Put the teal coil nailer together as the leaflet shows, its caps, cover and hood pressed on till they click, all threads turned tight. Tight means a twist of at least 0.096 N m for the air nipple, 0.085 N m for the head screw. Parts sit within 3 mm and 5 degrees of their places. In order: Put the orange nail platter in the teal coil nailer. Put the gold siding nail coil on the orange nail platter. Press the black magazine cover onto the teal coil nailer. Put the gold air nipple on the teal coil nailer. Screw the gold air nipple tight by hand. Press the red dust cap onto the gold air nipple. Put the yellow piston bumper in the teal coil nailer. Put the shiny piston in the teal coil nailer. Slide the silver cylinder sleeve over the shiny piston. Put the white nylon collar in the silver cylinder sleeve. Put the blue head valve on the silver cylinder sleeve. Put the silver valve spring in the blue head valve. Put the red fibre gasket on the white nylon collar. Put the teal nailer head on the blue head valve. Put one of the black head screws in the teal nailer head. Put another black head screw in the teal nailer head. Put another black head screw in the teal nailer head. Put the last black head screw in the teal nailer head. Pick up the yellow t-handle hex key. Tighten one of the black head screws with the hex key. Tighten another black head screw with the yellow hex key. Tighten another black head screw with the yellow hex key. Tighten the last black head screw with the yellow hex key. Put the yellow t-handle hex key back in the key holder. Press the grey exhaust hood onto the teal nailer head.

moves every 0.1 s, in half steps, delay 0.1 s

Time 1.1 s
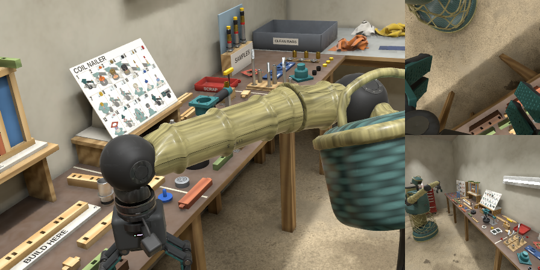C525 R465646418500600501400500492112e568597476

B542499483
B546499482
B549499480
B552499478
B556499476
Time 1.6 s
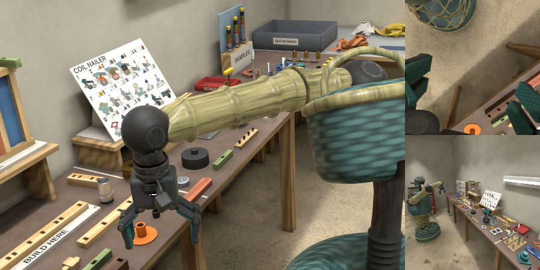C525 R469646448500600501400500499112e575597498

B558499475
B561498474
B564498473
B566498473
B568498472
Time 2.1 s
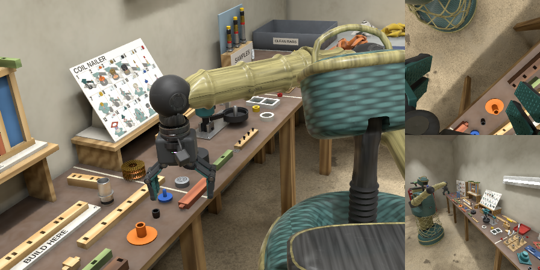C525 R478646489500600501400500509112e588597527

B570498471
B572498470
B573498469
B575498468
B576498468
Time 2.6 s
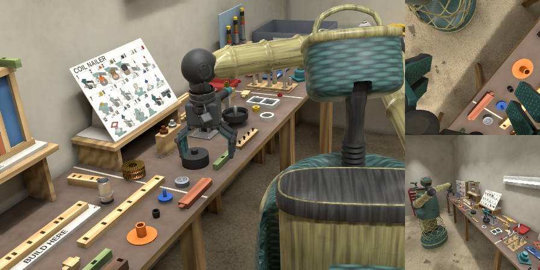C525 R493646535500600501402500520112e607597560

R502500501 B576498468
B576497468
B576497467
B577497469
B576498470
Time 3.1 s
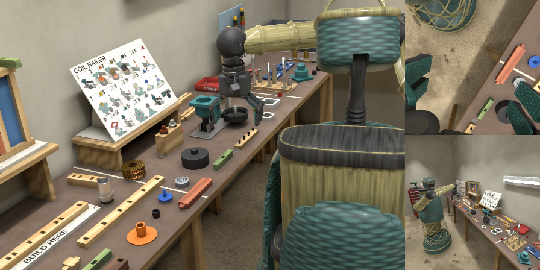C525 R515646582500600501405500532112e631597593

B576498469
B575497468
B573497468
B572498471
B571498472
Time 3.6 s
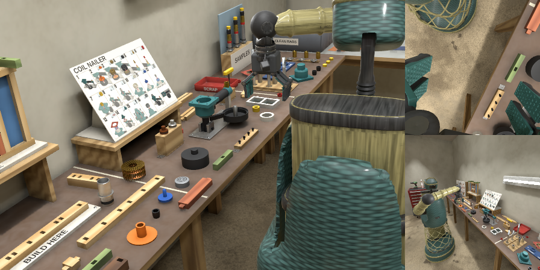C525 R542646626500600500410500544112e659597622

B569498471
B567498472
B565498473
B562498474
B559498476
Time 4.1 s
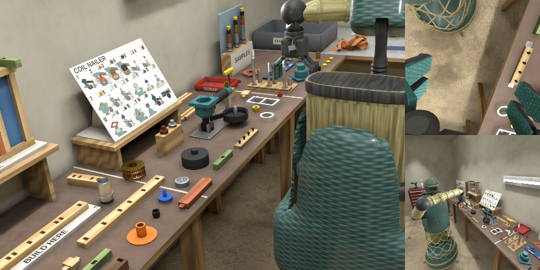C525 R570646662500600500415500553112e687597646

B556498477
B553498479
B550499481
B547499483
B543499483
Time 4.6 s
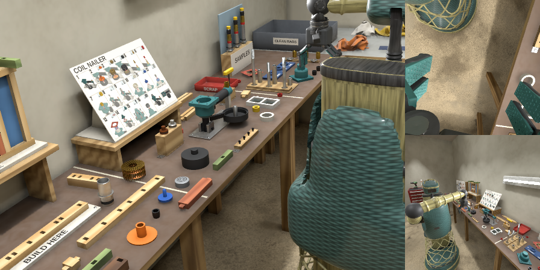C525 R596646688500600500420500560112e711597663

B539499485
B535499487
B531499489
R498500499 B527500491
B523500494
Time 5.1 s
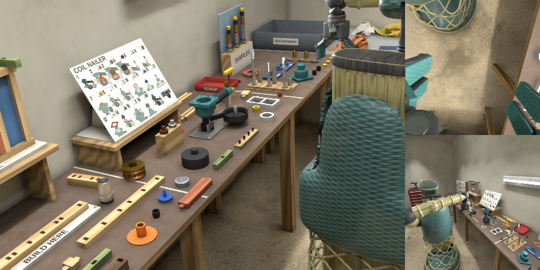C525 R615646705500600500424500565112e729597673

B519500494
B515500494
B510500495
B506500497
hold
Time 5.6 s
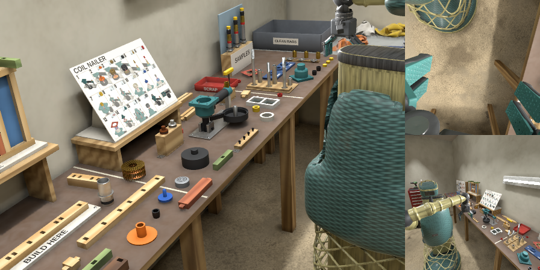C525 R622646711500600500425500566112e737597678

B500500502
B499500507
B500500513
B500500519
B500500525
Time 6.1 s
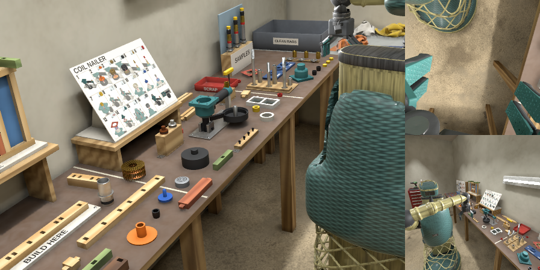C525 R619646711500600501423500564112e736597681

B500500530
B500500535
B500500540
R497500501 B500500545
B500500550
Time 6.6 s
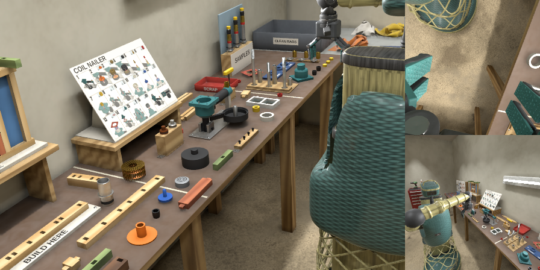C525 R605646707500600501415500553112e726597692

R498500499 B500500554
B500500558
B500500562
B500500566
B500500569
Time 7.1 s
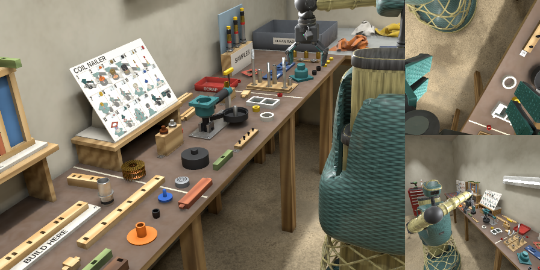C525 R583646698500600501406500534112e705597708

B500500572
B501500576
B501500578
B500500580
B500500583
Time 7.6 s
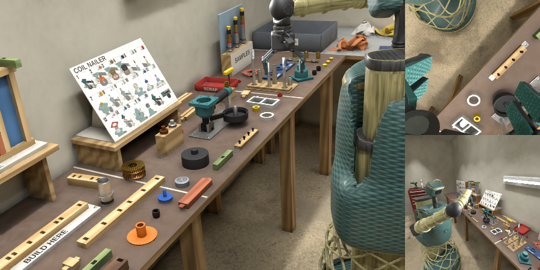C525 R559646679500600501400500507112e674597722

B500500584
R498500499 B500500586
B500500586
B501500587
B501500587
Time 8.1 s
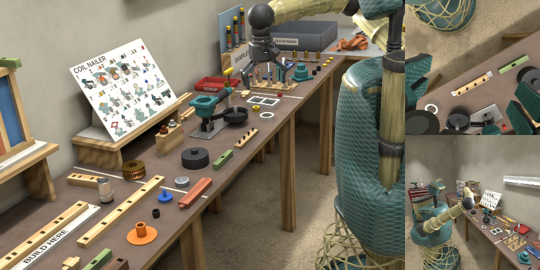C525 R538646650500600501403500475112e634597727

B500500587
B500500587
B500500586
B500500586
B500500585
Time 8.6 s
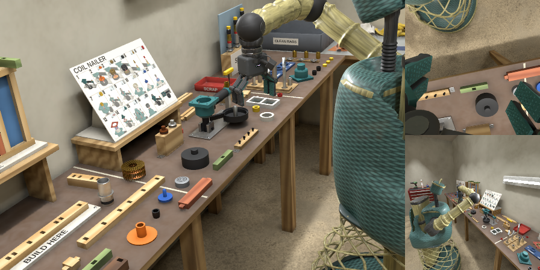C525 R528646616500600501416500445112e594597720

B500500582
B500500580
B500500577
B501500575
B501499572
